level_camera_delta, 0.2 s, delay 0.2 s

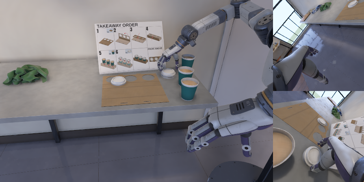R 189 469 1020, -1 100 0, -99 -1 -15, 84, tips 15 -3 125, 24 96 126, 7 97 126, -10 40 64, -22 40 58. L 184 327 297, -1 100 0, 96 0 -30, 96, tips 15 12 123, 21 -106 124, 4 -106 125, -13 -107 122, -28 -104 102. Base. Camera 1279, 0 52 85, 100 0 0

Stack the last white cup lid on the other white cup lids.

R426482478500504500501t500500500i500501500m500500499r500500502l501499501 L500500500 B500500500
